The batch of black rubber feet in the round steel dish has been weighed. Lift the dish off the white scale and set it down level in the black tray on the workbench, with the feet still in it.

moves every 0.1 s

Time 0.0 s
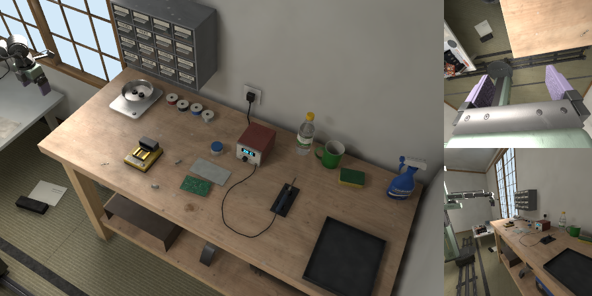C550 R315761543500600500587500450094e293712534

hold
B500497502
B500491506
B500481512
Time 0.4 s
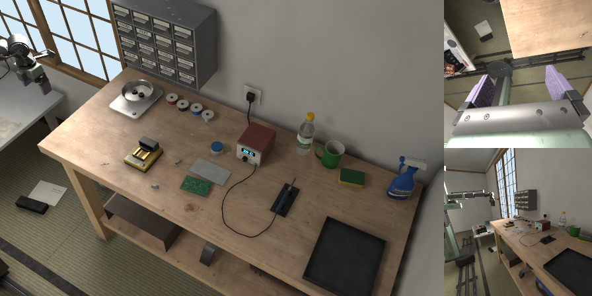C550 R316761544500600500587500451094e293712534

B500471518
B499462524
B498455528
B498448532
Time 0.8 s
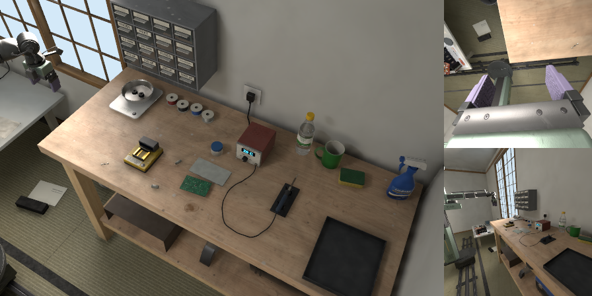C550 R325761548500600500591500458094e302712536

B496442536
B493438540
B492435541
B490433542
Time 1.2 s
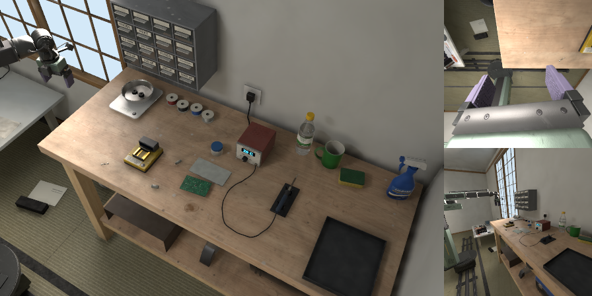C550 R336761553500600500595500469094e315712539

B487434542
B485435542
B484438540
B483443538
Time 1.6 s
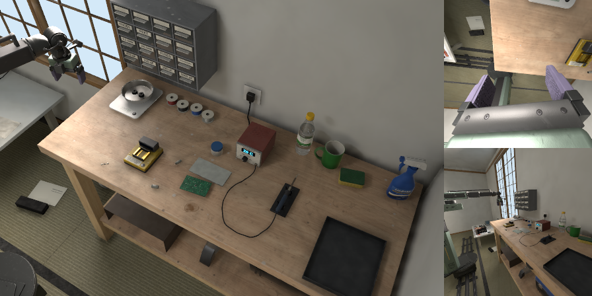C550 R346761557500600500598500481094e327712540

B483449534
B484455530
B485462526
B487470521
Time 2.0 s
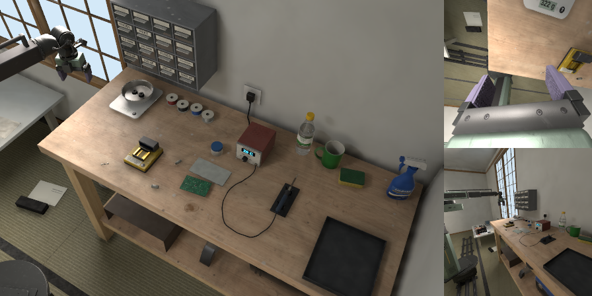C550 R352761558500600500600500490094e334712540

B491479515
B494488509
hold
hold
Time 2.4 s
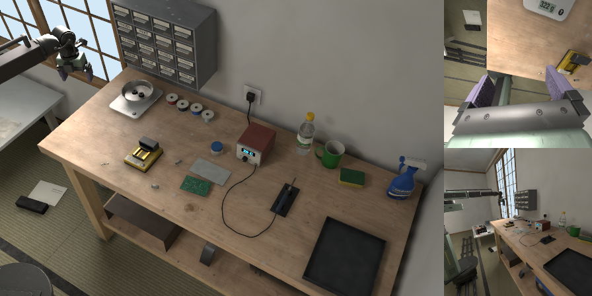C550 R352761558500600500600500492094e336712539

hold
hold
hold
hold
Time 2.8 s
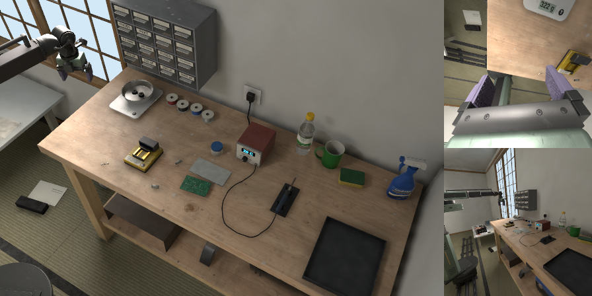C550 R352761558500600500600500492094e336712539

R501500501500499500460
R504500503501497498460
R507500505502494495460
R510499508503490492500
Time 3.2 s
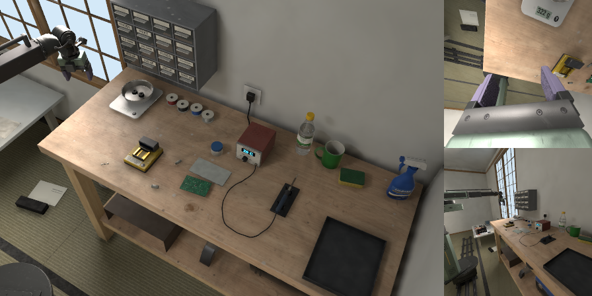C550 R354761560505600502600495499072e336712540

R514499511504487490473
R516498513504486490500
R516497513504486489500
R516495513504485489500
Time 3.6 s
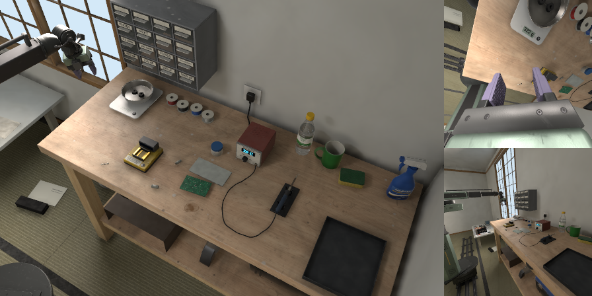C550 R361760565519598511596479520052e336713541

R516494514505485489500
R516494514505485489500
R515494513505485489500
R515493513505485488500
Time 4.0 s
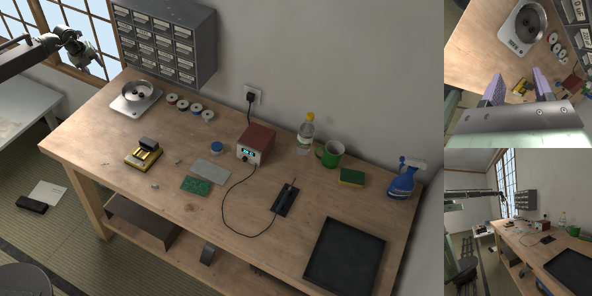C550 R368757571531592523584462539052e337712541

R516492513505486488500
R516491513504486489500
R515490513504485489500
R514490513505486490500
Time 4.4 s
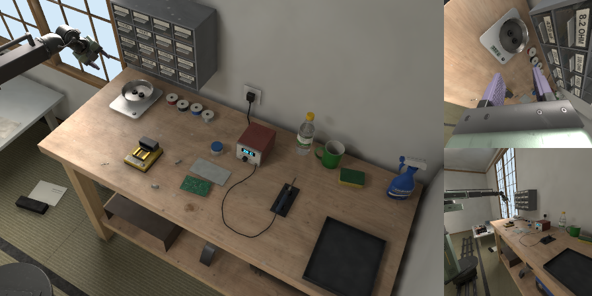C550 R375754577539584537566447553052e339712541

R512491511504488491500
R509494508503491493500
R506495506502494495500
R503497503
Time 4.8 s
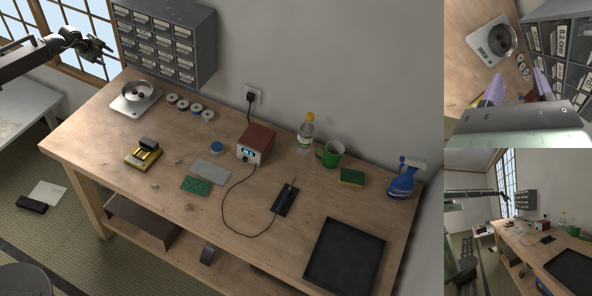C550 R379751580542579544554439558052e341713540

R501499501501499499500
hold
R500500500
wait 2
R500501500
R500504500
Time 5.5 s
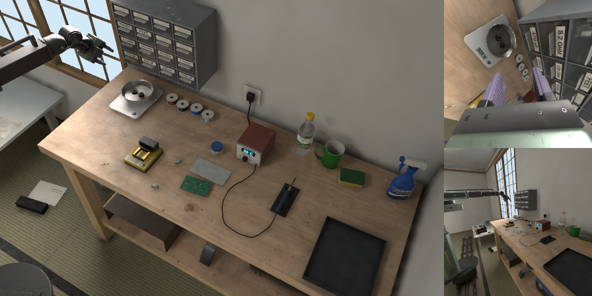C550 R379751581542579546553438558052e342713540

R500509500e500509500
R500514500e500514500
R500519500e500518500
R500523500e501521501
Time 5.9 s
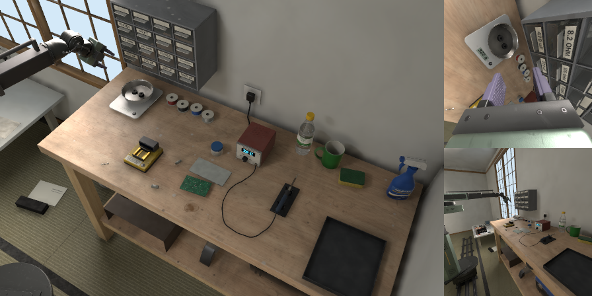C550 R379757581542579545553438558052e342718540

R500527500e502522502
R500529500e502522503
R500528500e502522502
R500526500e500522501
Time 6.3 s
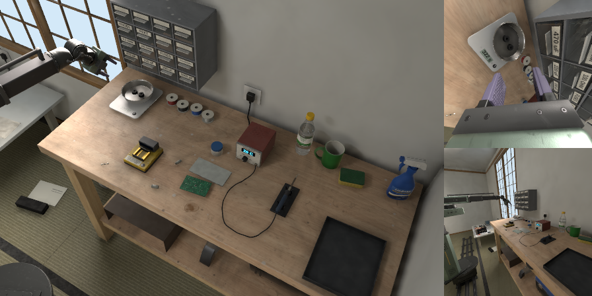C550 R379766581541580544554440559052e342729541

R500527500e500522501
R500527500e501522501
R500526500e500522501
R500526500e500522500
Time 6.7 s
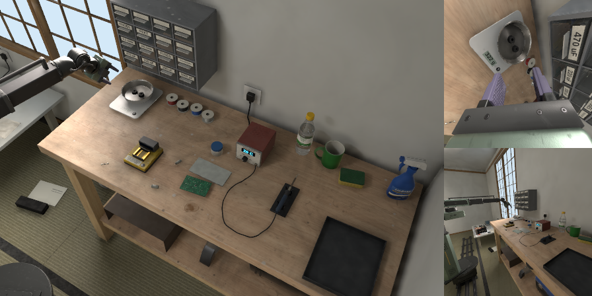C550 R379777581541580544554440559052e342739541

R500526500e500522501
R500526500e500522501
R500527500e501522501
R500527500e501522501
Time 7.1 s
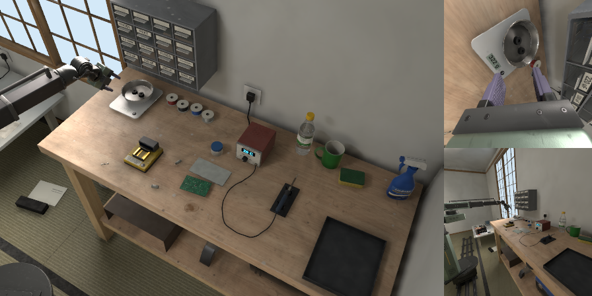C550 R379786581541580544554440559052e342749541

R500527500e501522501
R500526500e500522500
R500526500e500522501
R500527500e500522501
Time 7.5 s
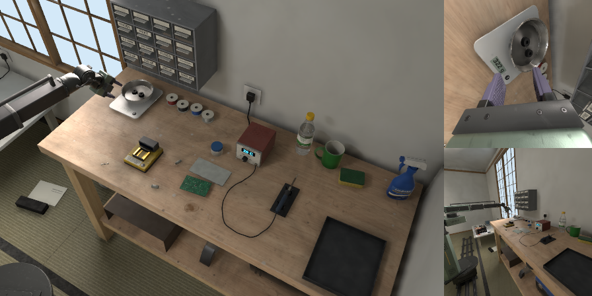C550 R379797581541580544554440559052e342759541

R500526500e500522500
R500526500e500522500
R500524500e499522500
R500520500e498522498
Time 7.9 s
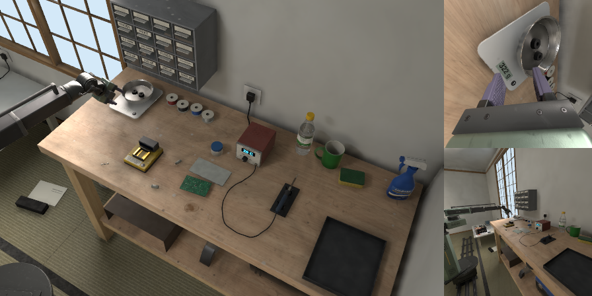C550 R379807581541579545554439559052e342769540

R500514500e499516499
R500508500e500508500
hold
hold
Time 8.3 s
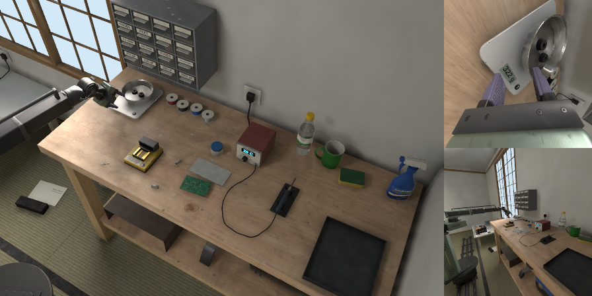C550 R379812581542579546553438558052e342773540

R505501507498500502500
R511505514496500503500
R515510518493500506500
R514513518490500509500
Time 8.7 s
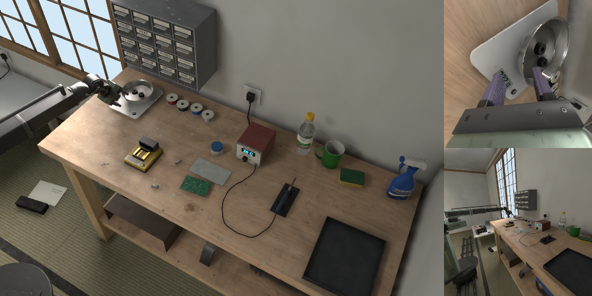C550 R383814585538583541556445561052e348773547

R511512514489500511500
R507511508489500510500
R503508503492500507500
R501505502495500505500
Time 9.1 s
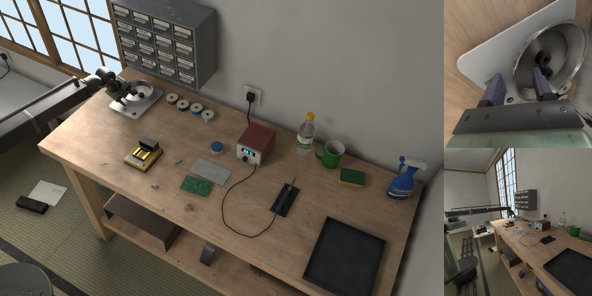C550 R386818590525593527563463568052e357773558

R500502500497500503500
R500501500
hold
R500500500500500500460
R500500500500500500460
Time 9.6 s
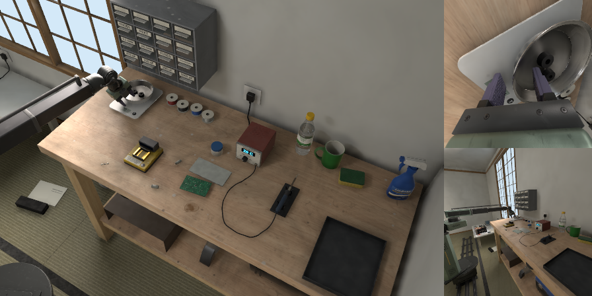C550 R386819590523594525564466569052e358773559

R500500500500500500460
hold
R500500500500500500461
hold
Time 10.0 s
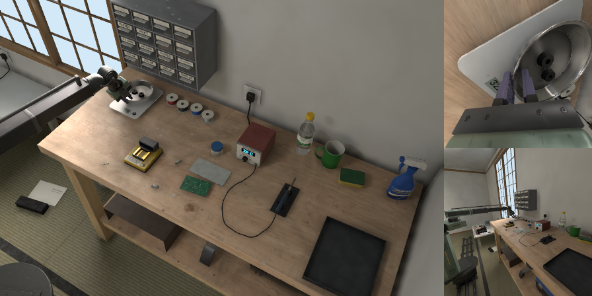C550 R386819590523594525564466569012e358773559

hold
hold
hold
hold
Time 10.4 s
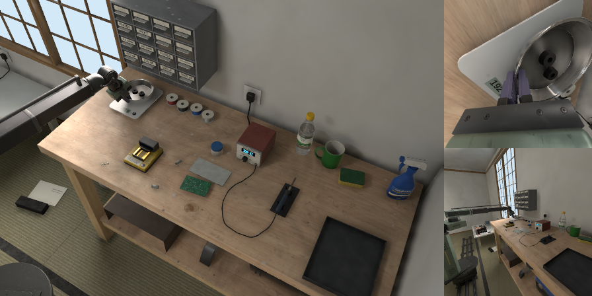C550 R386819590523594525564467569007e359773559

hold
hold
R500497500
R500491500e499491500
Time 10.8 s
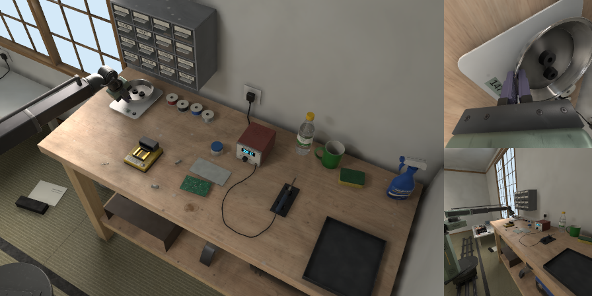C550 R386819590522594524564467570007e359773559

R500482500e499484499
R500475500e498479498
R500471500501500499500e497477497
R499470500e497478496
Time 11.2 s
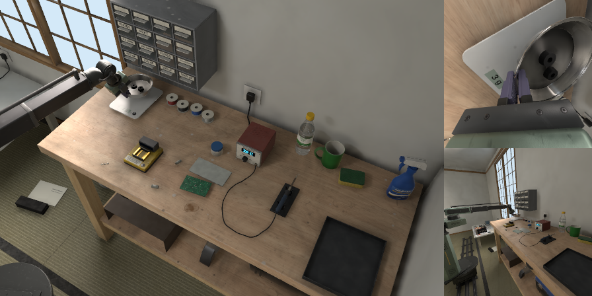C550 R386811590523594525564466569007e358764559

R499471500e498478498
R500476500e500478500
R500484500e502484501
hold
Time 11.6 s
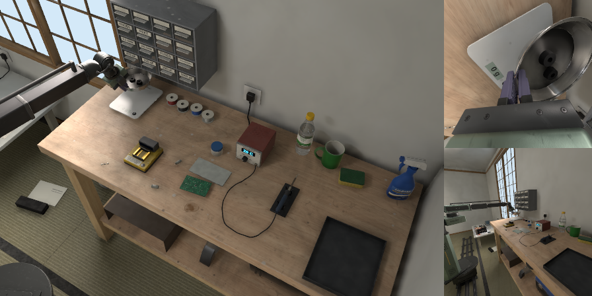C550 R386801590523594525564466569007e358755559

R500499500
R500500500501500499500
hold
hold
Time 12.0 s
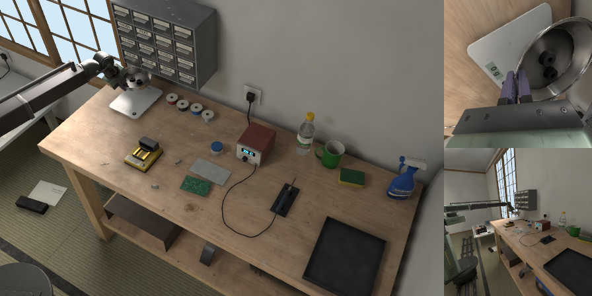C550 R386801590523594525564466569007e358755559

R504499489501501500500
R508499477501502500500
R512499466501504499500
R515499460500505499500
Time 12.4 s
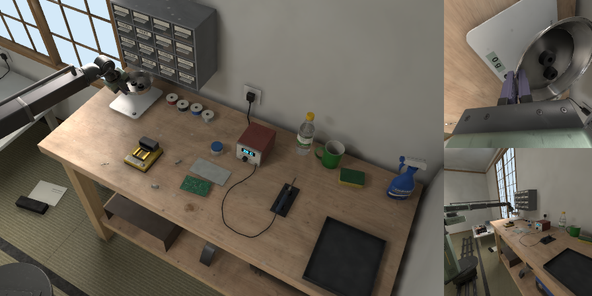C550 R390801581524594525566466567007e360755551

R516499455500506499500
R517499452500506500500
R517499451501506500500
R518500452501507499500
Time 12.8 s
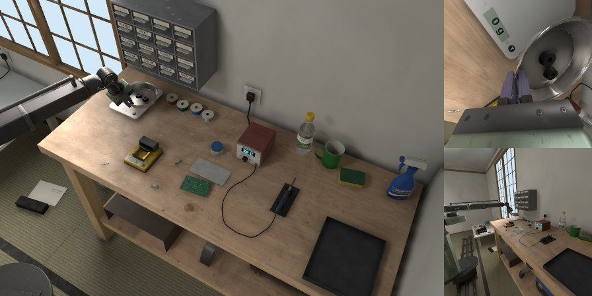C550 R397801561526594523572466561007e365755533

R518500452500507499500
R518499452500507499500
R518499452500507499500
R517499452500507500500
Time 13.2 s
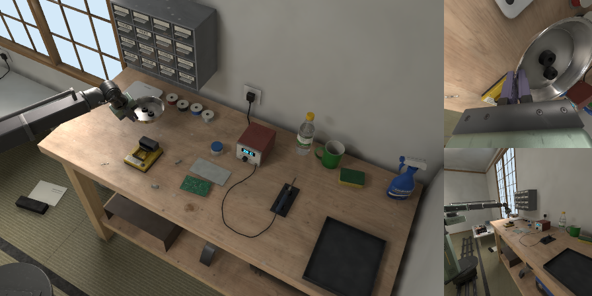C550 R405801539528594520578465553007e370755516

R516500456500506500500
R514500462500505499500
R511499472500504499500
R508499480500503499500
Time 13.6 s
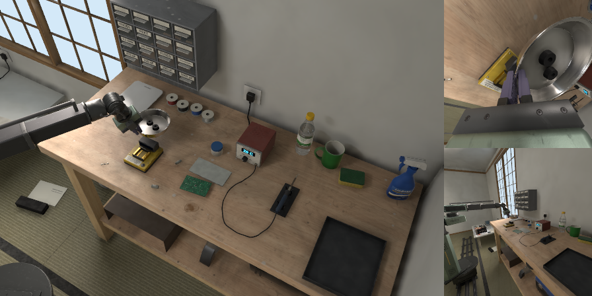C550 R411801524529594517582466547007e375755502

R504499490
hold
hold
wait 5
R500500501 B500499500
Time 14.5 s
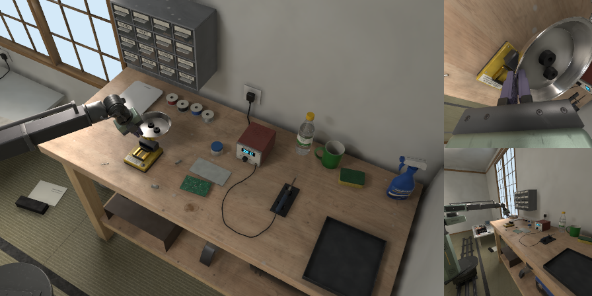C550 R412801520530594516582466545007e376755500

B498495499
B495489498
B492483497
B489478496
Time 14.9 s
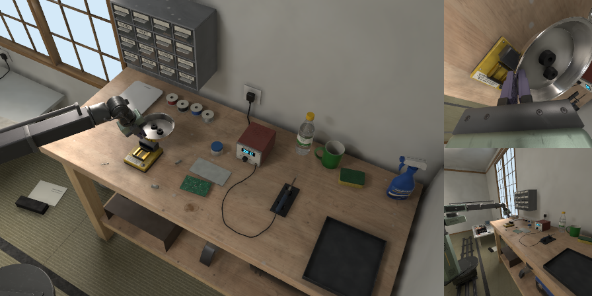C550 R417801517530594516583466545007e380755497

B487473495
B485467495
B483462494
B481458493
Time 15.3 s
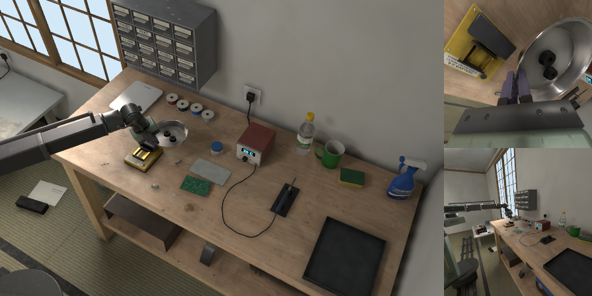C550 R432801507530594516583466544007e395755488

B479454492
B477449492
B476445491
B475442490
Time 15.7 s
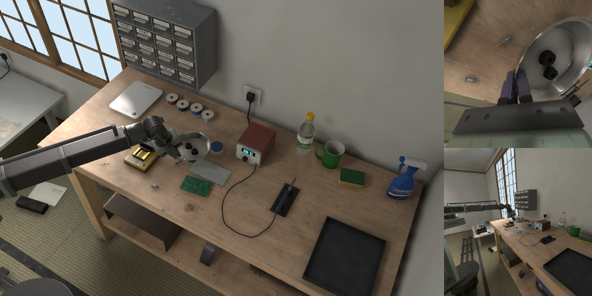C550 R455801490531594515584466542007e418755472

B475440490
B475437490
B474435490
B473434489
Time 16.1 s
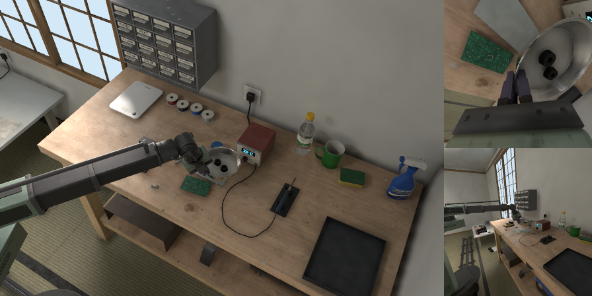C550 R481801472531594514585466539007e446755452

B474433489
B475432489
B475432489
B476433489
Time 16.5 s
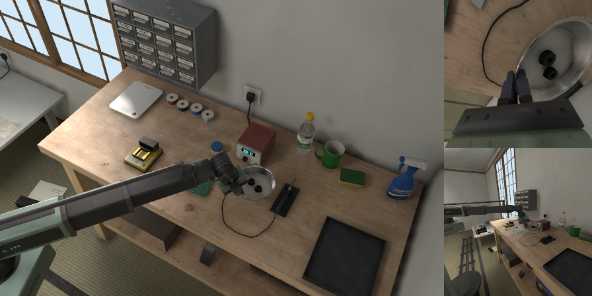C550 R515801447531594513587466536007e477755431

B477434489
B478436490
B480438490
B481440491
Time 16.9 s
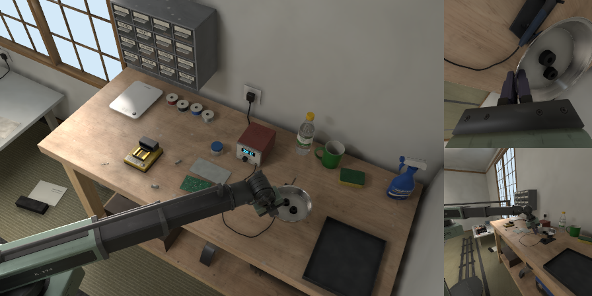C550 R544801426532594512588466533007e505755411

B482443491
B484447491
B486452492
B487456493
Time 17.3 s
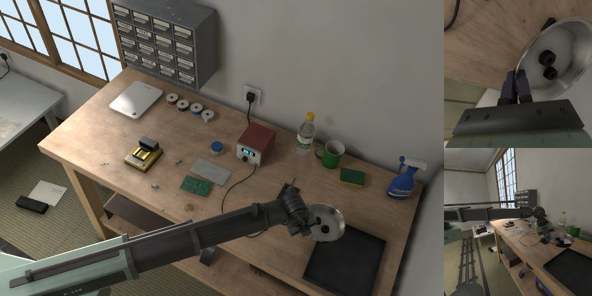C550 R568801409532594511589466531007e528755395

B489461494
B491466495
R499499501 B492471496
B493476496
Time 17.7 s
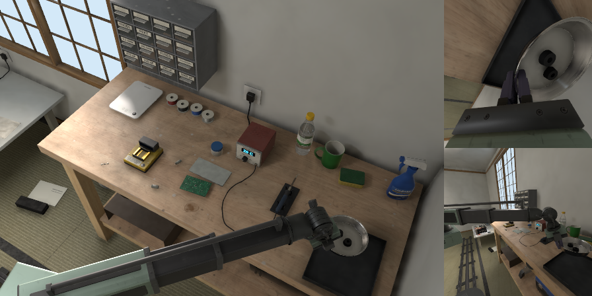C550 R583801397532594511589466529007e543755385

B495482497
B498489498
B499495499
hold
